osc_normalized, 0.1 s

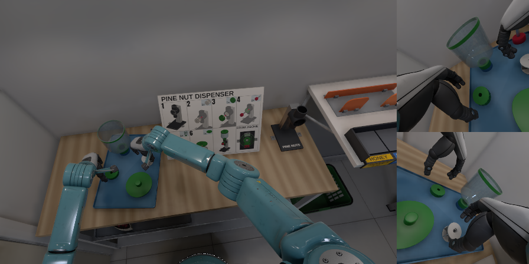R 590 13 69, -1 0 -100, 81 59 0, 58, tips 15 11 124, 21 83 125, 4 83 125. L 580 183 83, 0 0 -100, -99 -17 0, 67, tips 15 -6 125, 21 -87 126, 4 -88 125. Base. Camera 138 -70 836, 52 -18 -84, -36 -93 -3

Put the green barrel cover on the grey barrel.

[0.000, 0.000, 0.000, 0.000, 0.000, 0.000, -0.20, 0.000, 0.000, 0.000, 0.000, 0.000, 0.000, 0.000, 0.000, 0.000, 0.000, 0.000, 0.000, 0.000, 0.000, 0.000, -0.39, 0.000, 0.000, 0.000, 0.000, 0.000, 0.000, 0.000, 0.000, 0.000, 0.000, 0.000, 0.000]
